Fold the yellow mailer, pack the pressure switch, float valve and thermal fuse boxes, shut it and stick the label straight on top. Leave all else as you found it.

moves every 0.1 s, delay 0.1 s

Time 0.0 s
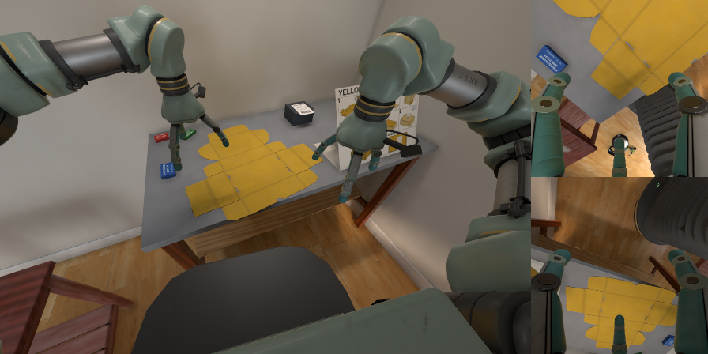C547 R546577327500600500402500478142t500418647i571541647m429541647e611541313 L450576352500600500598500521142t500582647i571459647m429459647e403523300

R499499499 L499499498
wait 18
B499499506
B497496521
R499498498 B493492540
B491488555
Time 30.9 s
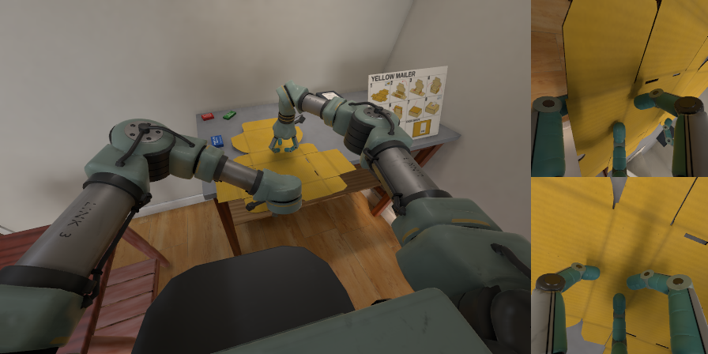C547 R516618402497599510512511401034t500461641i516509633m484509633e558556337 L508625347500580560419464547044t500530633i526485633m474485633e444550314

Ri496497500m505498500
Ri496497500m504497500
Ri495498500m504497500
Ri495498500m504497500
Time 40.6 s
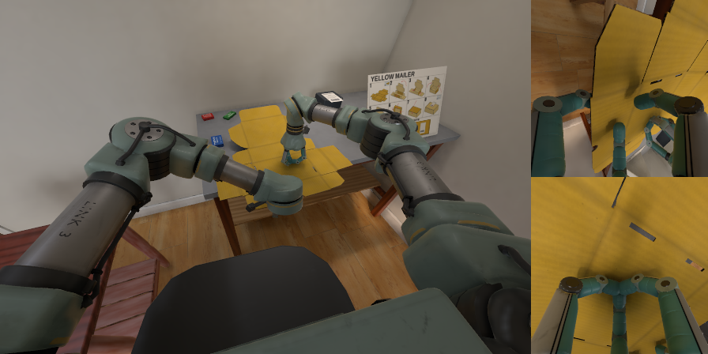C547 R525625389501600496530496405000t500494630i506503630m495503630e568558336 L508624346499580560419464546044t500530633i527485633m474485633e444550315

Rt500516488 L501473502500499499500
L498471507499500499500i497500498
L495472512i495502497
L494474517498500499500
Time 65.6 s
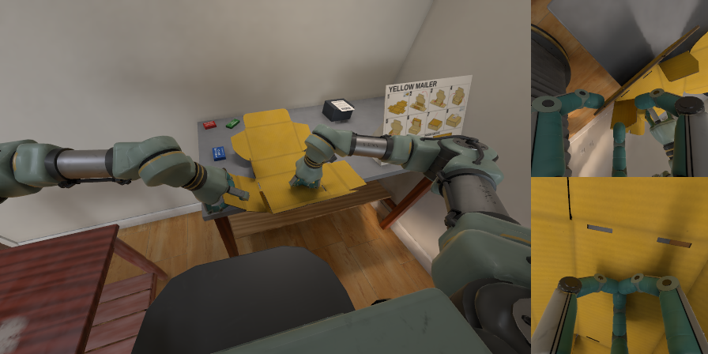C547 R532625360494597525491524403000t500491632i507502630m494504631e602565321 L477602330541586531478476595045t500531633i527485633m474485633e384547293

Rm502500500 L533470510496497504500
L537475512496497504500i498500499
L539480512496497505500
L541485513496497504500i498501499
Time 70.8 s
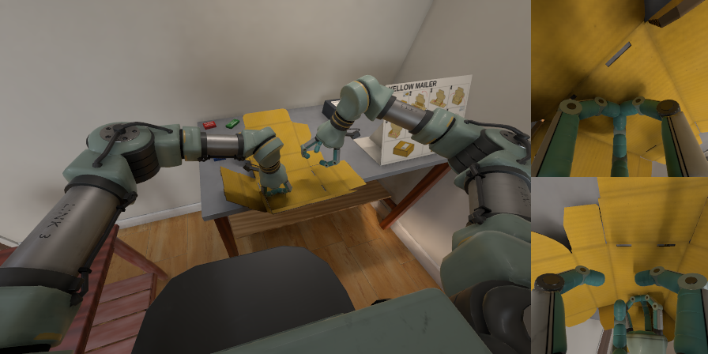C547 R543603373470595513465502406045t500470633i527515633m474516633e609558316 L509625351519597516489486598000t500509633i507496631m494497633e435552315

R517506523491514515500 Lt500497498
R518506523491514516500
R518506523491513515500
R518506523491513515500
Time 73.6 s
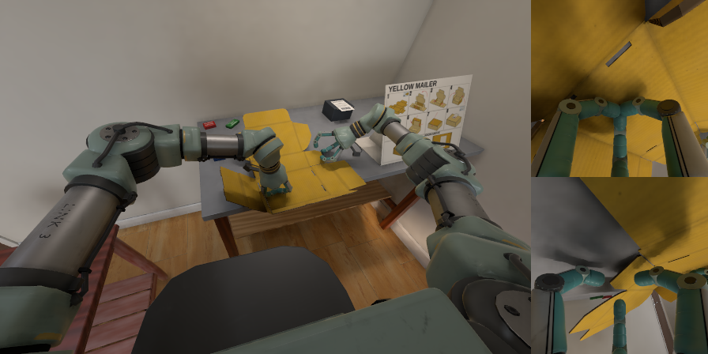C547 R554619398430571509442451435045t500470633i526515633m474515633e597573322 L509625351519597516489486598000t500509632i507496630m494498632e435552315

R488484483505504494500 Lt500498499
R499480480506504492500
R501481477505504491500
R499483476503503492500t500501499
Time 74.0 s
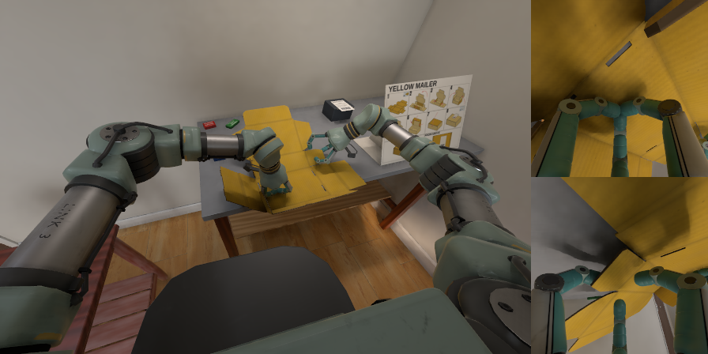C547 R548616393435574515437458435045t500469633i526515633m474515633e605573316 L509625351519597516489486598000t500509632i507497630m494498632e435552315

R496484476502503493500
R492484477501503494500
R487485479501503495500
R481486485501502496500
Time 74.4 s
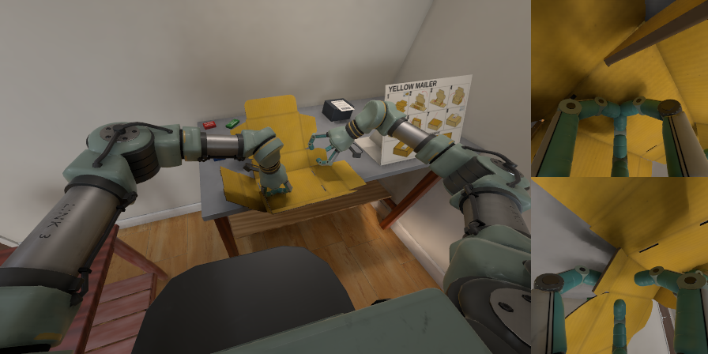C547 R547610384443580520430467437045t500469633i526515633m474515633e613569310 L509625351519597516489486598000t500509632i507497630m494498632e435552315

R476490491501501496500t500502499
R473493496501501496500
R471497499501501496500
R472501501501502496500
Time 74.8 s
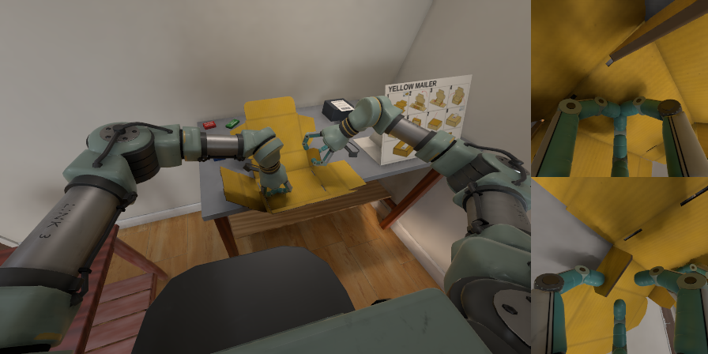C547 R541607381447582522428470438045t500469633i526515633m474515633e612568312 L509625351519597516489486598000t500509632i507497630m494498632e435552315

R472504503502502497500
R474508504502502497500
R475512504501501497500
R476515504501501496500t500501500
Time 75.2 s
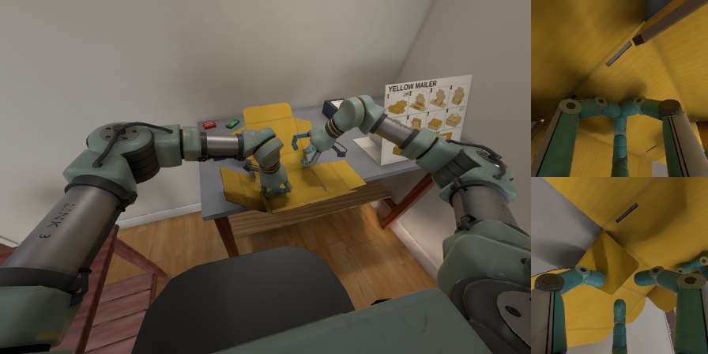C547 R531608382451584525425474439044t500470632i526515633m474515633e607569316 L509625351519597516489486598000t500509632i507497630m494498632e435552315

R478515503
R485510502501501498500
R494504500
R507492497500500501500t500500501
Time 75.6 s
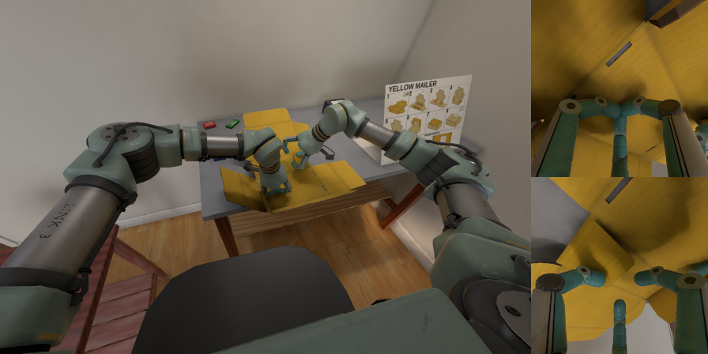C547 R524614384454585526424478440044t500471632i526515633m474515633e601571320 L509625351519597516489486598000t500509632i507497630m494498632e435552315

R516481494499499503500t500499501
R523473493499498504500
R524470492499498504500
R524470493499498503500t500499500
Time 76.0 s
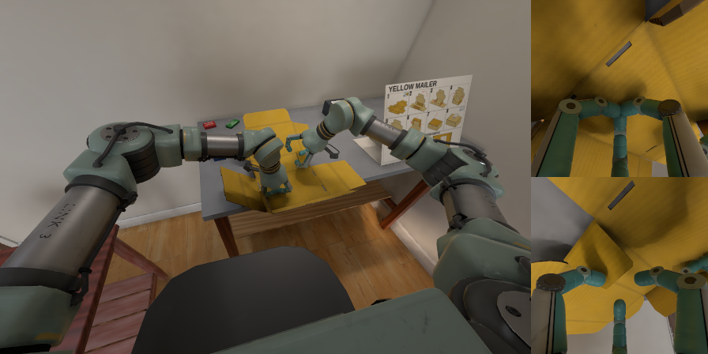C547 R529608382452584525425475439044t500470633i526515633m474515633e606568317 L509625351519597516489486598000t500509632i507497630m494498632e435552315

R522472493499499503500
R515480495499499502500
R508489497
hold
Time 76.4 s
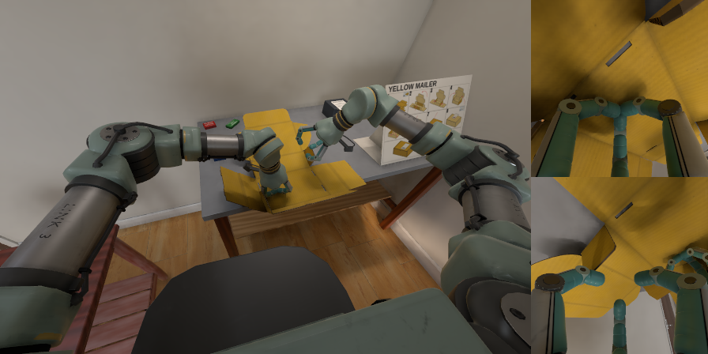C547 R536599380449582523427472438045t500470633i526515633m474515633e611565314 L509625351519597516489486598000t500509632i507497630m494498632e435552315

hold
hold
hold
R516498487499495498500
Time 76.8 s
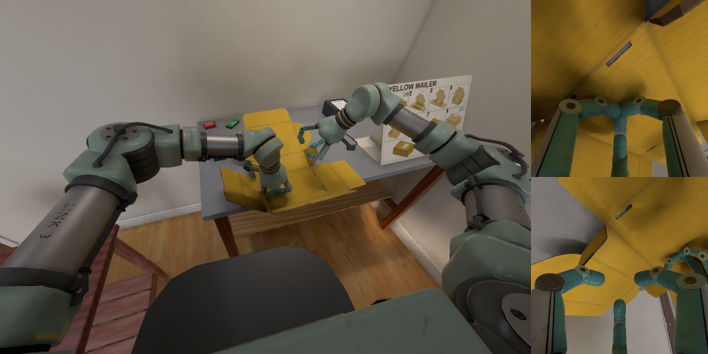C547 R536599380449583523427472438045t500470633i526515633m474515633e611565313 L509625351519597516489486598000t500509632i507497630m494498632e435552315

R534497474499491495500
R549495464499487494500
R552495461499486493500
R549497460498486494500
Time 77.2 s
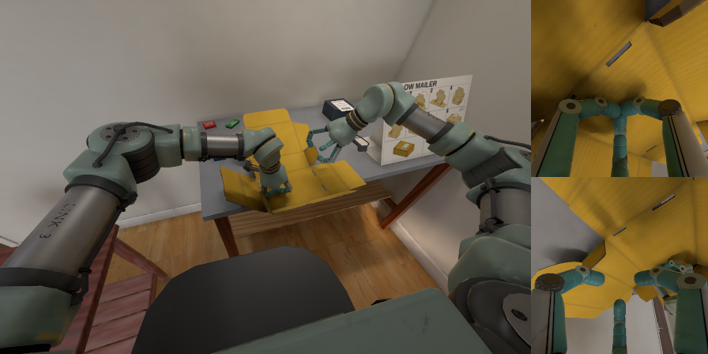C547 R548598371451585517432475431045t500470633i526515633m474515633e620561304 L509625351519597516489486598000t500509632i507497630m494498632e435552315

R545501459498486494500
R536510455497486495500
R528519451497486496500
R521526447496486497500
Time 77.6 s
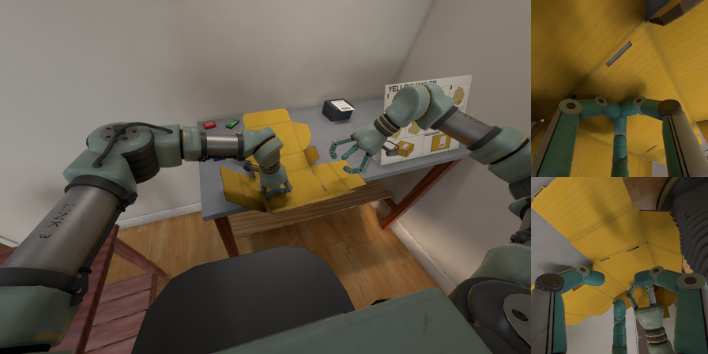C547 R562599358454588509442478422045t500470633i526515633m474515633e627558295 L509625351519597516489486598000t500509632i507497630m494498632e435552315

R518528450496487498500
R511530468497490499500
R503531492 Li499501501
R496532512499498499500
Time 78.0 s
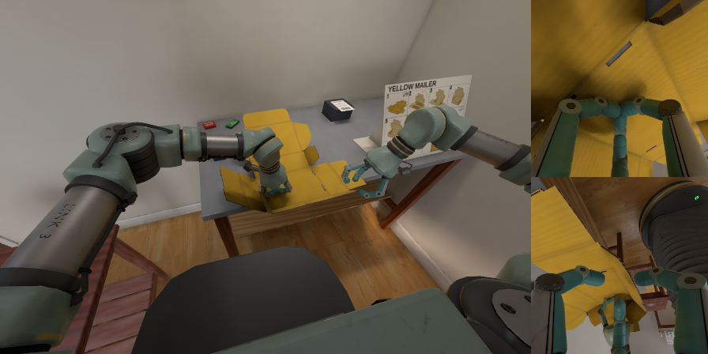C547 R569610341456590498455476414045t500470633i526515633m474515633e632558284 L509625351519597516489486598000t500509632i507497630m494498632e435552315

R493530521500499499500
R493515523501498500500
R493498524503496501500
R492487524505494502500
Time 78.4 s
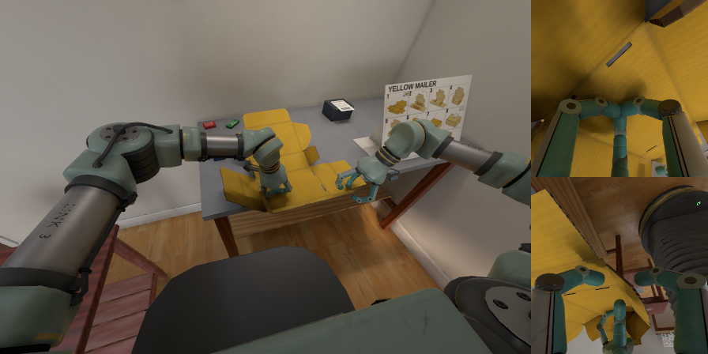C547 R567619347457590497456476414045t500470633i526515633m474515633e630561289 L509625351519597516489486598000t500509632i507497630m494498632e435552315

R489486524506492502500
R487489525507491502500
R484490525508490502500e486501521
R481491522509488503500i498500499
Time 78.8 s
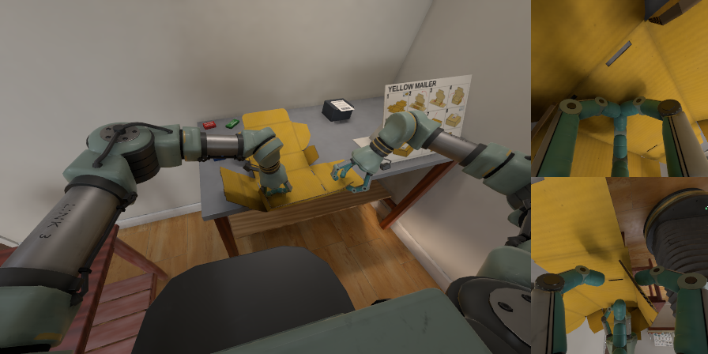C547 R564615355455589498464480409045t500470633i527515633m474515633e626563296 L509625351519597516489486598000t500509632i507497630m494498632e435552315

R477491517511486503500
R474492511512484503500
R473492506512483502500
R472492500512482502500i498499499
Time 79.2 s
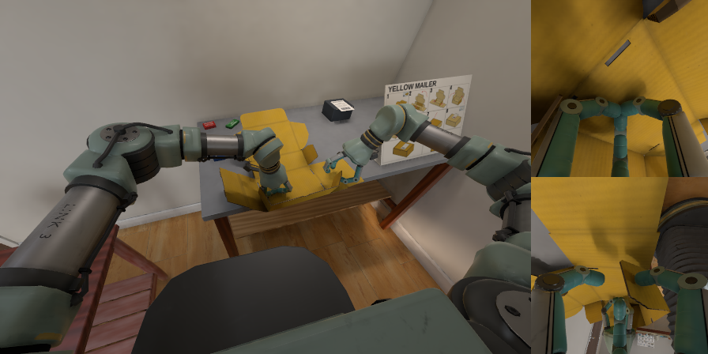C547 R556612362451587502483492402045t500470633i527516633m474515633e621563302 L509625351519597516489486598000t500509632i506497630m494498632e435552315

R472492494511481500500 Lm503500499
R474492487510482498500
R476493482507483496500
R478494479505485494500i498499500
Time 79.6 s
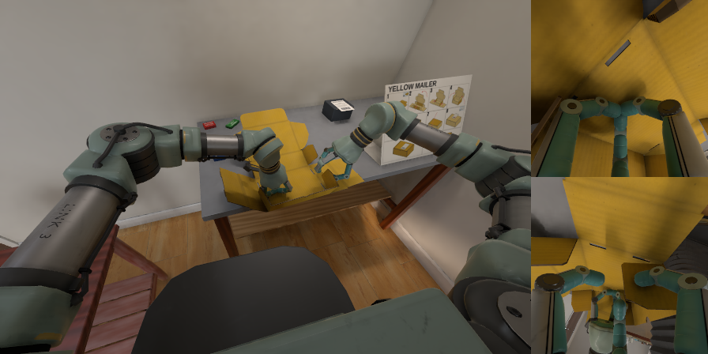C547 R547610360451587502505505400045t500470633i527515632m474515633e619563305 L509625351519597516489486598000t500509632i506497630m494498632e435552315

R478495478504485493500
R480498476503486492500i498500500
R483502475501486492500
R485506473500487491500
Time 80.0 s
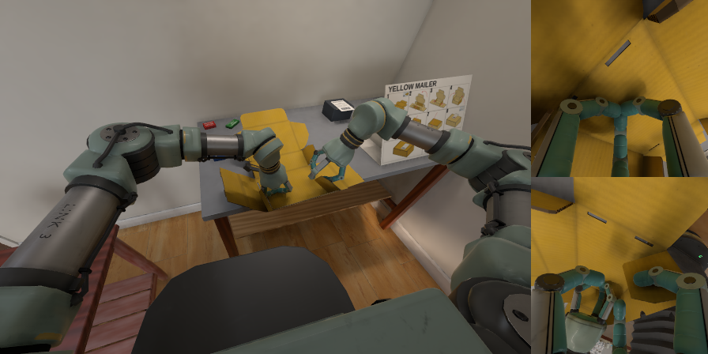C547 R540609354458591499521509403044t500470633i526514632m474515633e617562307 L509625351519597516489486598000t500509632i506497630m494498632e435552315

R487506475500488492500
R490504482500491494500
R496500493500496498500
R505493509500505503500i500501500 Li500500501
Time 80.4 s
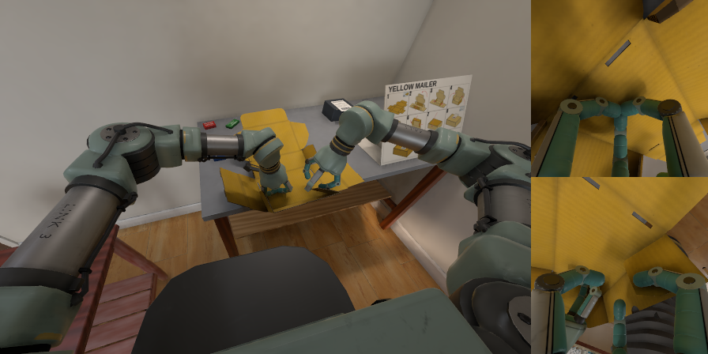C547 R536611345468594494537506407044t500470633i525514632m474515633e614562311 L509625351519597516489486598000t500509632i506497630m494498632e435552315

R514486521499513508500
R519479526499516511500
R521473523499516512500
R520467515499513510500i501501501
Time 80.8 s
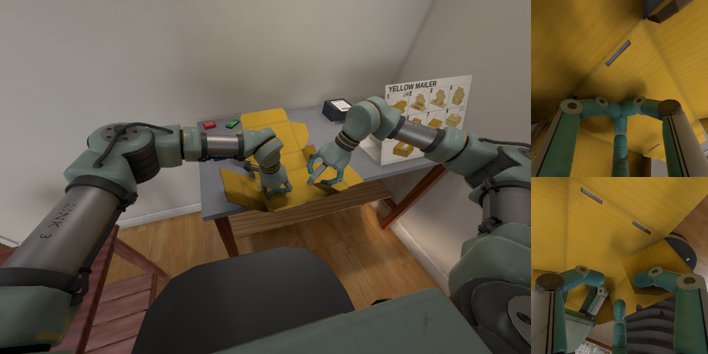C547 R540606351459591498523508403044t500470633i525515632m474515633e618561307 L509625351519597516489486598000t500509632i506497630m494498632e435552315

R519465509499511508500
R512473504499507505500i501500500
hold
R500496500500501501500
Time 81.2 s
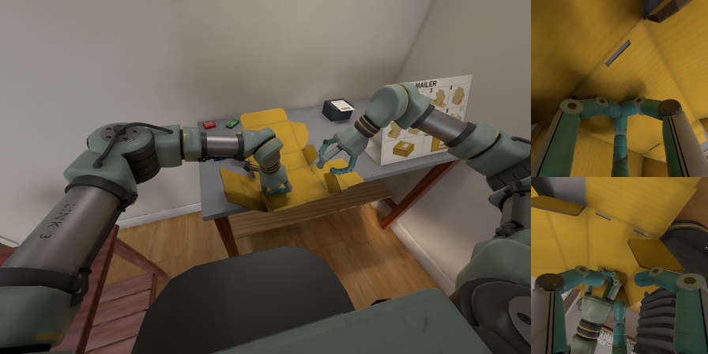C547 R546597355451587502511509401045t500470633i526515633m474515633e621559303 L509625351519597516489486598000t500509632i506497630m494498632e435552315

hold
hold
hold
R520503498502499498500 Lm502500499
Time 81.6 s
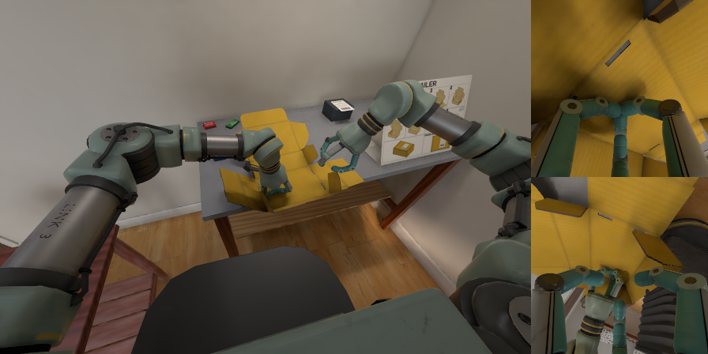C547 R546596355450587503510509401045t500470633i526515632m474515633e621559303 L509625351519597516489486598000t500509632i506497630m494498632e435552315

R541508497505498496500 Li501500501
R559512496507497494500
R560513495508497494500
R552515498508501497500
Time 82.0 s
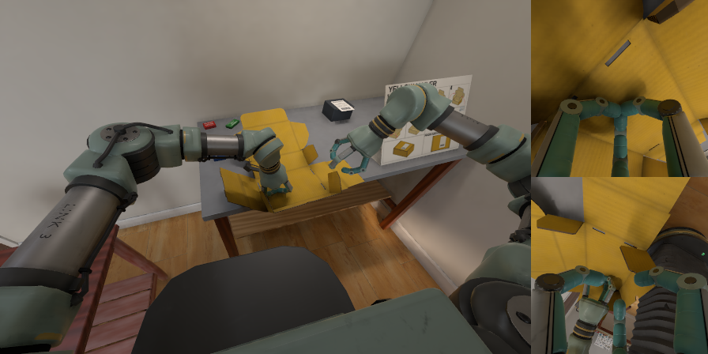C547 R560599354454588507513514402045t500470633i526515632m474515633e628557292 L509625351519597516489486598000t500509632i506498630m493498632e435552315

R543518502510506501500
R535522505511511504500
R531524507513513506500
R528524508514514507500
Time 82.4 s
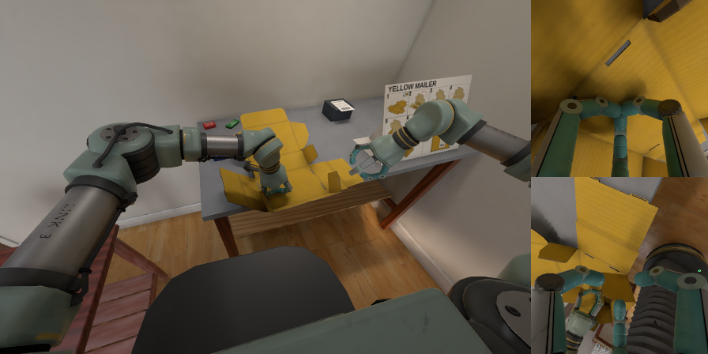C547 R575606356454587520506526404045t500470633i526515632m474515633e634555279 L509625351519597516489486598000t500509632i506498630m493498632e435552315

R526525508514515508500 Li500500501
R523526507512513507500
R518529506509511506500
R511533504506506503500
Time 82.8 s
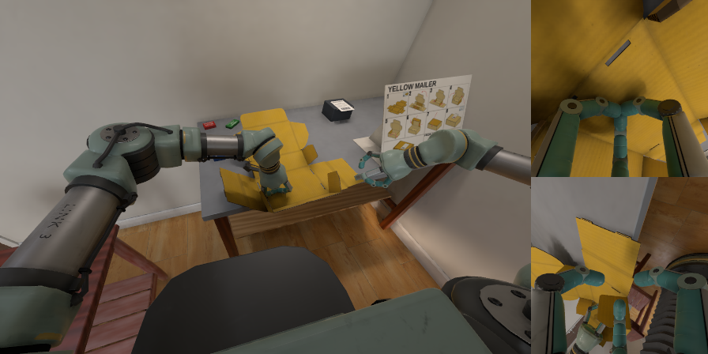C547 R583613359452579539489538408045t500470633i526515632m474515633e637553272 L509625351519597516489486598000t500509632i506498630m493498632e435552315

R504535503
R497526507 Lt500497499
R493513514
R490502519 Lm503500499
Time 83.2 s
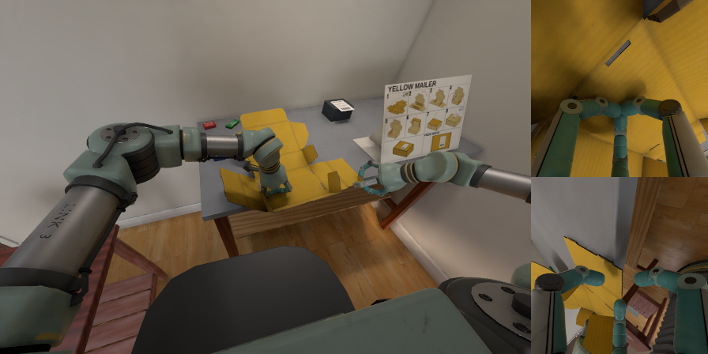C547 R586625360452575545483542411045t500470633i526515632m474515633e637555273 L509625351519597516489486598000t500509632i506498630m493498632e435552315

R489496520500500499500
R490488513499495496500m499500500 Lm503501498
R492477506498490491500
R492468499496485488500
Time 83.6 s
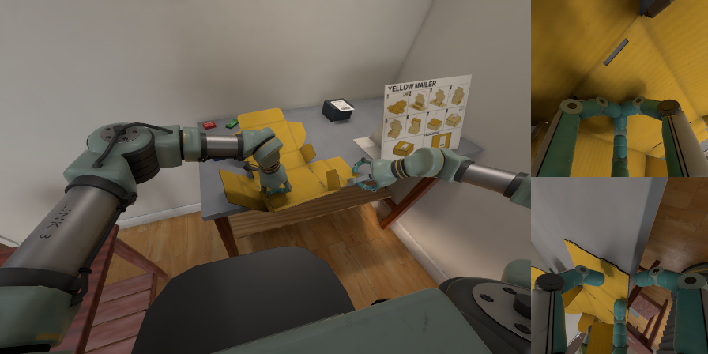C547 R582624367452577543487542410045t500470633i527517633m474515633e634558279 L509625351519597516489486598000t500509633i506498630m493498632e435552315

R490463496496484488500
R487462494495483489500i499498500
R484461493496484490500i498498500
R480462491496484491500e491494522
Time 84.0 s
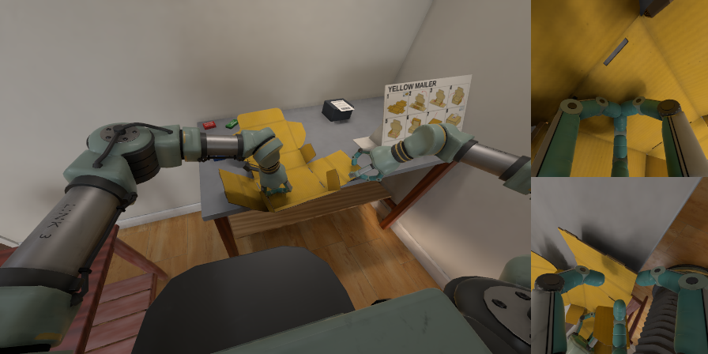C547 R580614366456584532506539408046t500470633i527516633m474515632e633558282 L509625351519597516489486598000t500509633i506498630m493498632e435552315

R477463490496486492500i497497499
R474466489495488493500
R471469489495491495500
R469471489496495497500i497498498
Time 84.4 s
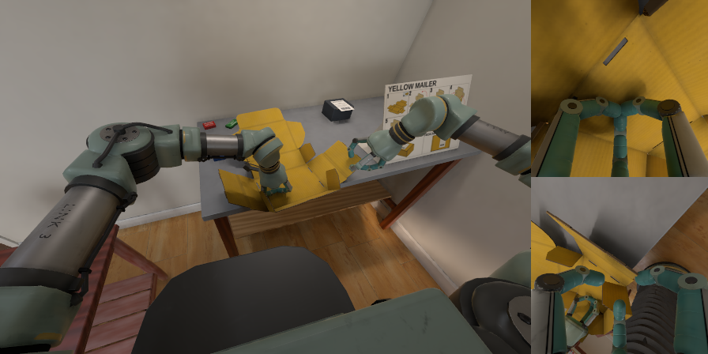C547 R573602362460589521525533409046t500470633i528516633m474515632e630555289 L509625351519597516489486598000t500509633i506498630m493498632e435552315

R467474489496498498500i497498498 Lm504501498
R465478488496499498500i497498498
R463482487496499499500i497498499
R462486487496499499500
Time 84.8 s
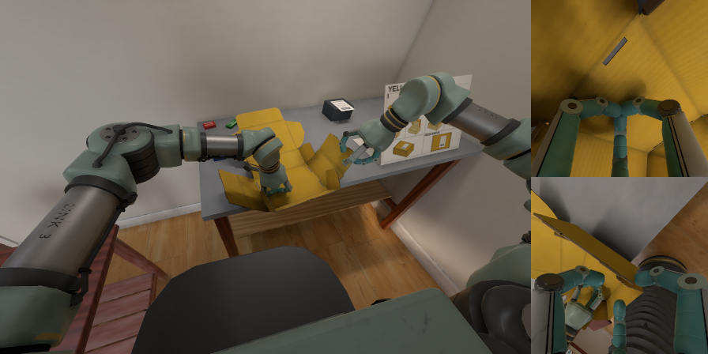C547 R563594359463592515530527409045t500470633i526515632m474515632e626554296 L509625351519597516489486598000t500509633i506498630m493498632e435552315

R461489487496500499500 Lt500497498
R461494487 Li499500500
R462497487497500499500
R473499491
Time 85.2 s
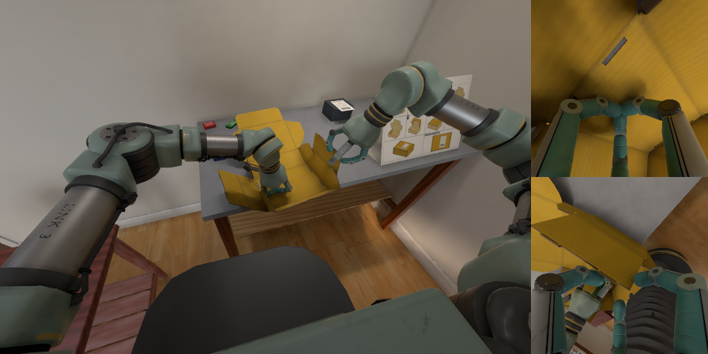C547 R548590354464593510531522408044t500470633i525515632m474515632e620553305 L509625351519597516489486598000t500509633i506498630m493498632e435552315

R489499496t500499500m501499500
R513500504501500501500t500501499i495497498m504497498
R533502511503500501500t500502499m505497498
R547504515504500502500i495497498
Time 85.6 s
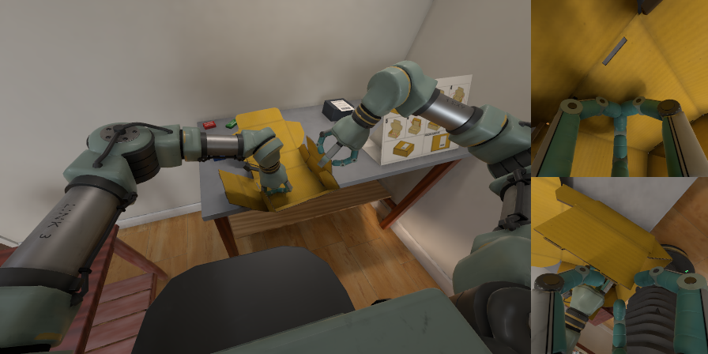C547 R546590353464593510531522407042t500470632i525515632m476514632e621553304 L509625351520597516489486598000t500509633i506498630m493498632e435552315

R551506517504500501500t500502499
R551506516504500502500t500503499i496497499m503498499
R549504516504500501500t500499501i505503502m495503502
R548495515504500501500m495503502
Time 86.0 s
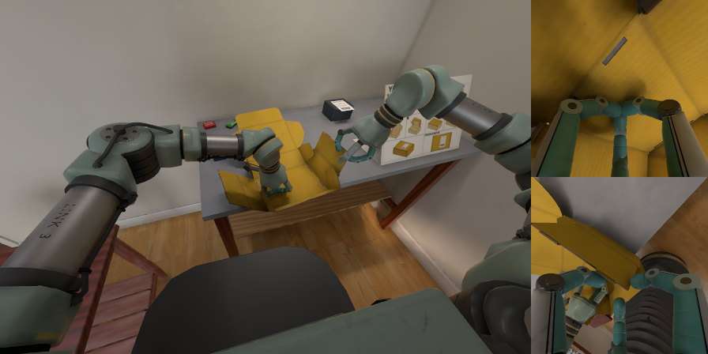C547 R563592359462591514531527409034t500472631i520512630m479512630e627554295 L509625351519597516489486598000t500509633i506498630m493498632e435552315

R544487514t500497501
R530485510502500500500
hold
hold
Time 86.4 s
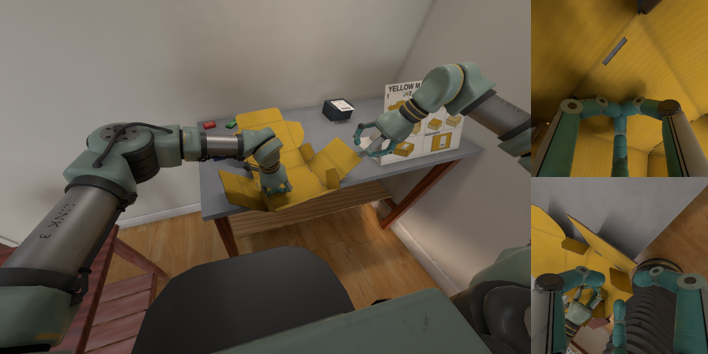C547 R576589363461591516531530410044t500470632i526515633m474515632e628553292 L509625351519597516489486598000t500509633i506498630m493498632e435552315

hold
R484501500498507496500t500497502i504502504m495503504
R468502500496513492500t500493509i512507514m488507514
R455503500494518489500t500486513i513507513m487508513e478495534 Le499507501
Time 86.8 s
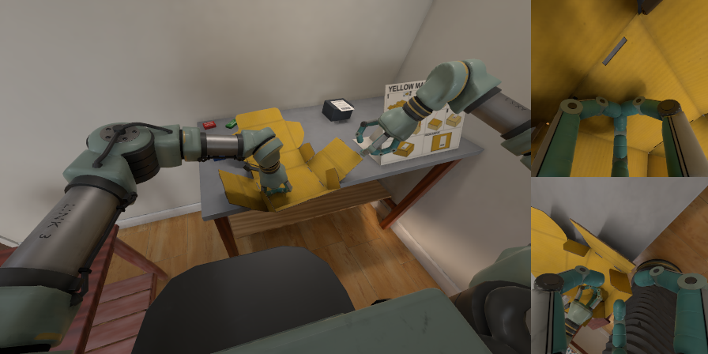C547 R577589364462591517530529409046t500469633i527516633m473515633e628553292 L509625351519597516489486598000t500509633i506498630m493498632e435552315

R452503500493519488500t500488511m490506509
R453504501493520488500i504502503
R453504501493520487500
R454504501493520487500
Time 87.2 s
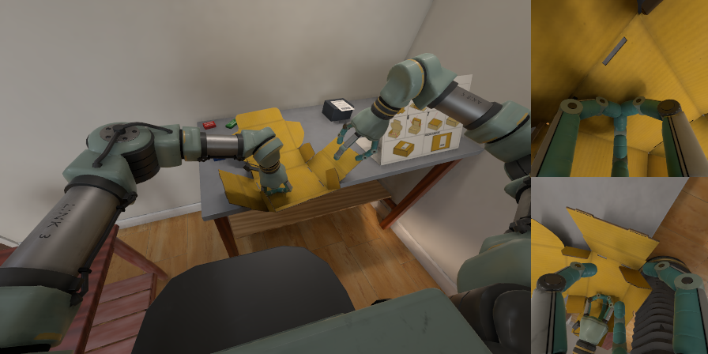C547 R560591364481597516509518402076t500455647i540523646m460523646e617550308 L509625351520597516489486598000t500509633i506498630m494498632e435552315

R454505501493518488500t500498500
R455513501494515490500
R456523501496512493500
R462536501497507496500
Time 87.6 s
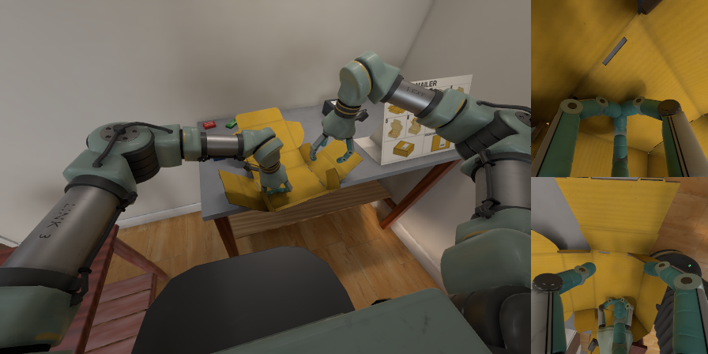C547 R546593365496599511492510401077t500454647i541523647m459524646e605548319 L509625351519597516489486598000t500509633i506498630m494498632e435552315

R469546501499503498500
R481553500
R491553499
R498544499
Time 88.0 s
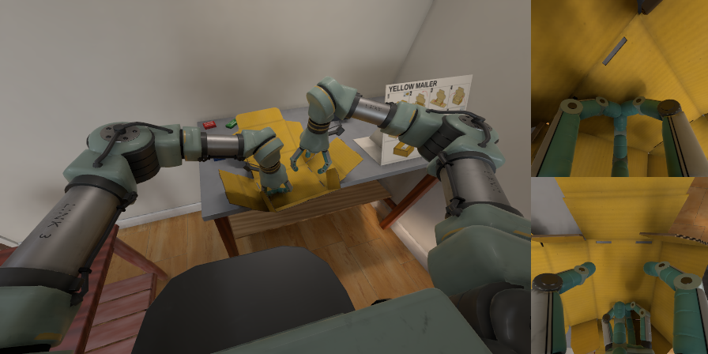C547 R535608365501600508486508401078t500453647i541523647m459524646e595556326 L510625351519597516489486598000t500509633i506498630m494498632e435552315

R499532499
R499522500
R499516499 L499504498t500497499
R500511499 L499488498t500502500i504496502m498497500
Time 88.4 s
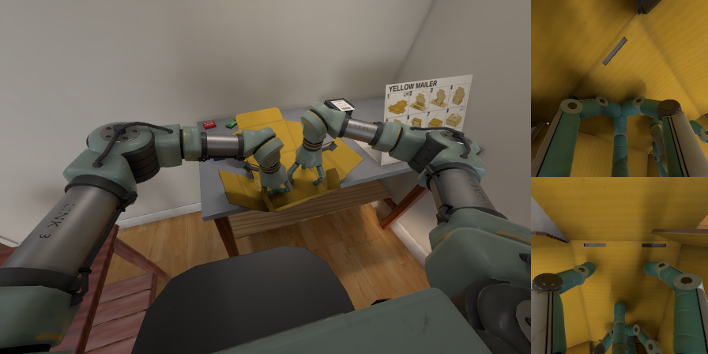C547 R534621365500600508486508401078t500453647i541523646m459524646e595564325 L510625351519597516489486598000t500509633i506498630m494498632e435552315

R500511499i499500501 L498468498t500513501i514491503m487491501
Rm500500501 L496448499t500519500i519488502m480487500
Ri498500502 L493438498t500518500i517490501m481489500
L490444500500497498500i510494500m488493500
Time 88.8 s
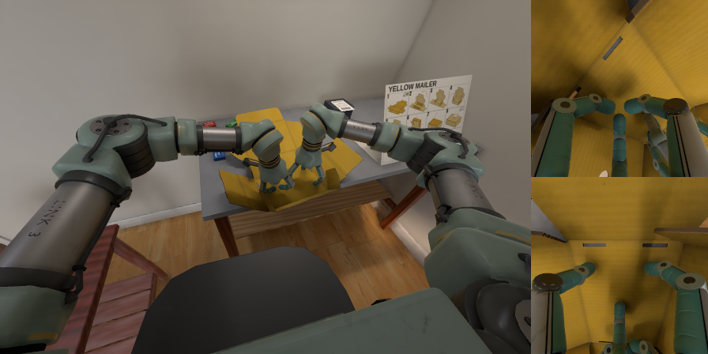C547 R534621366500600507486507401078t500453647i542523645m460524646e594564326 L509614351520597517489486598030t500523633i520489633m481489633e433543314

L487455504499494496500m495497500
Ri497500502m500500502 L483473510497488494500
L480488515497484491500
Rm500500502 L478497518496481490500m501501500
